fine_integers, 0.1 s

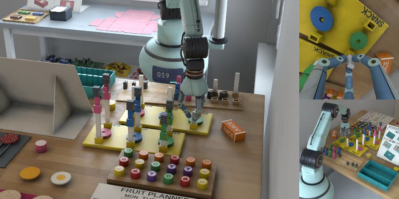R 583 187 70, 1 3 -100, 1 100 3, 15, tips 0 -14 145, 14 8 146, -14 7 146. Base. Camera 1990 338 862, -87 -19 -46, -22 98 1
58294,18701,6993,184,31275,483,1460,0,-1415,14520,1394,811,14552,-1371,748,14591,0,0,0

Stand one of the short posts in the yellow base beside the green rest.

58301,18707,7008,185,31271,480,3085,0,-2270,14606,1995,1111,14652,-2071,1148,14591,-8,11,1
